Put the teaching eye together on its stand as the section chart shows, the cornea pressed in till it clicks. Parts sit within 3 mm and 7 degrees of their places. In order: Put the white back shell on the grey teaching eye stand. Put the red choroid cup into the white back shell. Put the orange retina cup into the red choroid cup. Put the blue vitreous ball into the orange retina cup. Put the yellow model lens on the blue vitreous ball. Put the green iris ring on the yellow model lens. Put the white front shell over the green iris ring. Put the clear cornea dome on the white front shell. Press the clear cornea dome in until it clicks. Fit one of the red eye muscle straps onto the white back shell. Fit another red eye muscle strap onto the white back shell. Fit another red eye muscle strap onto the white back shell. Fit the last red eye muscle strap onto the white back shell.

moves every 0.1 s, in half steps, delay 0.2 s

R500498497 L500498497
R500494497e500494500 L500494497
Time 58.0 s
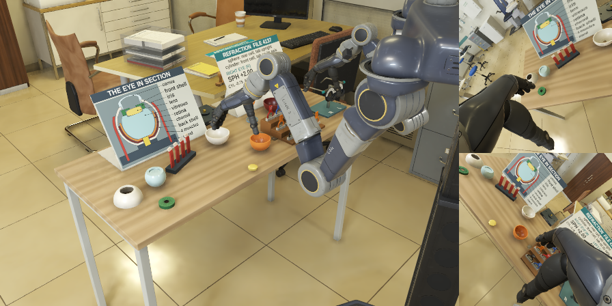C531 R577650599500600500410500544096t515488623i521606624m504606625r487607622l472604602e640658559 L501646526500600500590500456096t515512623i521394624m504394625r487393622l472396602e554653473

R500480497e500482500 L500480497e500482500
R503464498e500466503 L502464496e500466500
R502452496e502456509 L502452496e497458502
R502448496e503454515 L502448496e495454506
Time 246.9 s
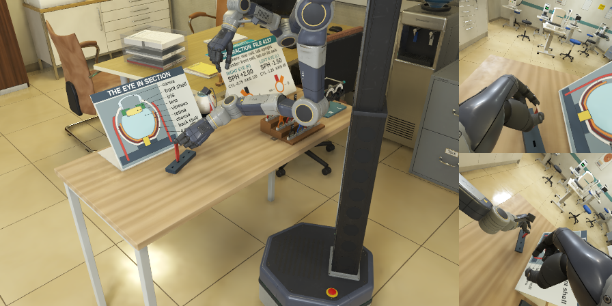C531 R490641635500600500435500424014t515526625i515567625m506544574r490541566l479539560e556628699 L448693591429562534544501590005t514467625i515438626m507456568r490458560l478459554e559647556

L500506500
L502506499
hold
hold
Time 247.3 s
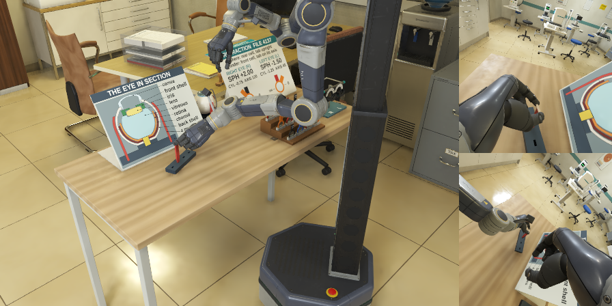C531 R490641635500600500435500424014t515526625i515567625m506544574r490541566l479539560e556628699 L448694591429562533543501590005t514467625i515438626m507456568r490458560l478459554e559647556

hold
L502502499
L502508499
L500508500
L501506502
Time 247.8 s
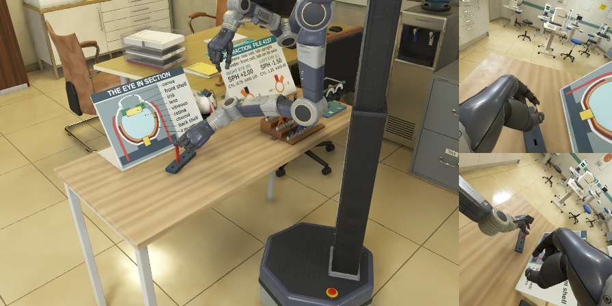C531 R490641635500600500435500424014t515526625i515567625m506544574r490541566l479539560e556628699 L448695590429562533543502590005t514467625i515438626m507456568r490458560l478459554e559647556

hold
L502500499
hold
hold
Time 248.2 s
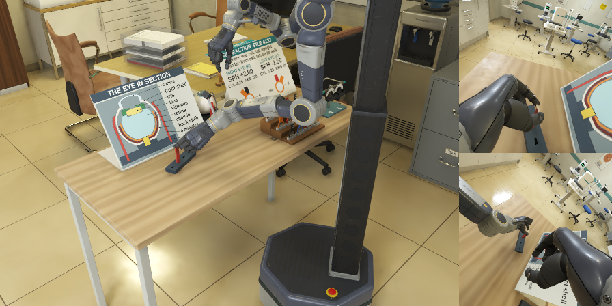C531 R490641635500600500435500424014t515526625i515567625m506544574r490541566l479539560e556628699 L448697591429562533543501590005t514467625i515438626m507456568r490458560l478459554e558647556

Lt501497499i501503499
Lt499500500i500501500
Lt500501500i500499500
Lt500503500i499497500
Lt500504500i499496500
Lt501508500i500493500m500500502r500500502l500500501
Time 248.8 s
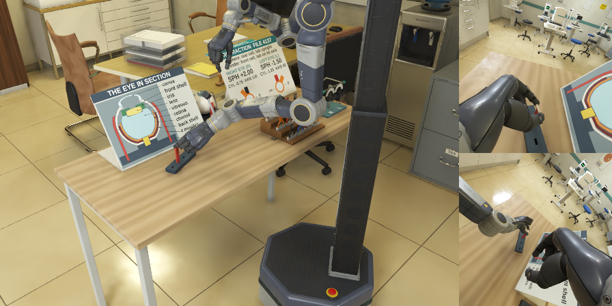C531 R490641635500600500435500424014t515526625i515567625m506544574r490541566l479539560e556628699 L448697591429562533543501590007t514468625i515437626m507456568r490458560l478459554e558647556

Lt501506500i500496500m500501503l500501503
Lm500501504r500500503l500501504
Lm500501503l501501503
Lm500500502r500500502
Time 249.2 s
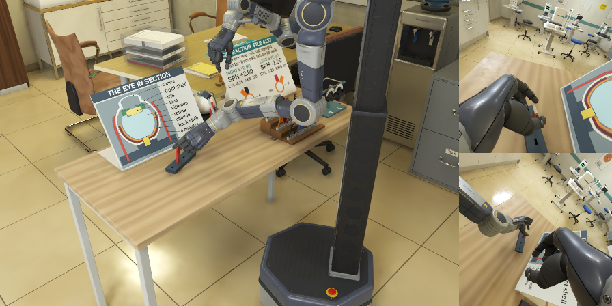C531 R490641635500600500435500424014t515526625i515567625m506544574r490541566l479539560e556628699 L448696591429562533543501590017t515475625i515431626m507457570r490459562l478460556e558647556

Lm500499502r500500502l500500501
Ll500500501
Lr500501501
Lr500501501
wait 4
L502488499
L502472499
